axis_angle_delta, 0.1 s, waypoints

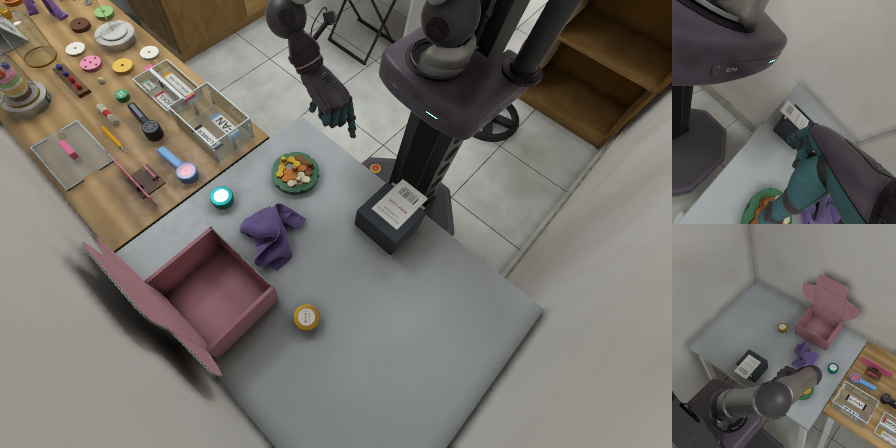R 316 -67 158, 5 1 -100, -17 99 0, 72, tips 15 -12 123, 15 106 124, 6 43 75, -10 40 66, -21 39 60. Base. Camera 722 353 823, -32 -30 -90, -74 67 4

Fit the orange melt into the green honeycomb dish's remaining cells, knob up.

done
